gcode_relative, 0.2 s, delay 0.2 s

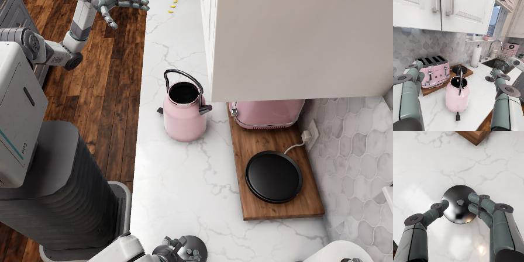R 570 -355 71, 40 41 -82, 71 -70 0, 36, tips 0 -27 146, 12 26 146, -12 26 146. L 418 306 411, 78 -62 -7, -62 -78 3, 126, tips 0 75 145, 12 -74 147, -12 -74 147. Camera 592 -556 969, 3 57 -82, 100 -5 0

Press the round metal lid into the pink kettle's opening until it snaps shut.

T1 G91 G1 X1.2 Y0.6 Z-12.8 A0.0 B0.0 C0.0 S23.5
T1 M100 (thumb) 0.0 3.9 -1.5
T1 M100 (index) 0.0 -2.2 -0.5
T1 M100 (middle) 0.0 -2.2 -0.5
